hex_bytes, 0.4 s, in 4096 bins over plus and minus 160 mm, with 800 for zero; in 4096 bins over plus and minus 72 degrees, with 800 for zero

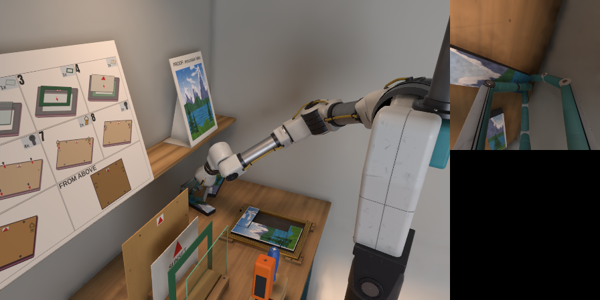R -125 765 1210, -45 85 29, -61 -52 59, 18, tips 0 11 186, 16 9 199, -15 9 200. Base. Camera 775, 1 40 91, 100 -3 0

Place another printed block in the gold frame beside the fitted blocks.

80B6406E38B57E2802DE880084D7E77F280080F800800800800800800
